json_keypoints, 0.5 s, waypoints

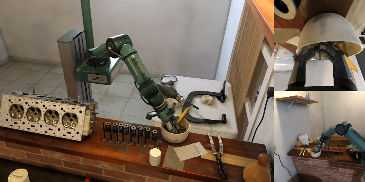R 545 -367 51, 53 0 -85, -2 100 -1, 1, tips 0 -8 122, 10 7 123, -10 7 123. Camera 570 -1162 772, -20 81 -55, 97 24 0
{"arm": {"points": [481.1, -367.1, 152.7, 544.9, -377.0, 51.1, 544.5, -356.2, 50.9], "thumb": [0.0, -8.0, 122.4], "index": [9.7, 7.1, 122.8], "middle": [-9.7, 7.4, 122.7]}}

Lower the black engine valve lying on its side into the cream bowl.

{"arm": {"points": [478.1, -367.5, 165.4, 542.1, -381.5, 63.8, 541.4, -352.4, 63.5], "thumb": [0.0, -12.8, 122.6], "index": [9.7, 12.1, 123.1], "middle": [-9.7, 12.7, 122.8]}}
